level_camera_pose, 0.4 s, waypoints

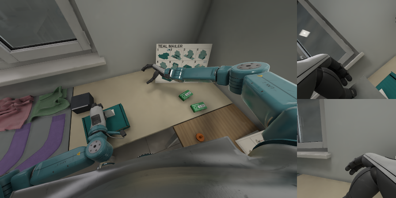R -18 459 502, -80 60 -7, -33 -33 89, 84, tips 15 -2 124, 22 97 125, 4 96 125. L -242 460 239, -28 76 58, 34 65 -68, 18, tips 15 -31 124, 21 -64 125, 4 -63 125. Base. Head -13 56. Camera 643, 0 83 56, 100 0 0
R496615376420560493467467589084t500500500i500500500m500500500 L439615310472576558534565432018t500500500i500500500m500500500 B500500500 E500500

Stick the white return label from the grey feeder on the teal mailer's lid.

L440615310472576558534565432016t500498500m500501500 B500501500
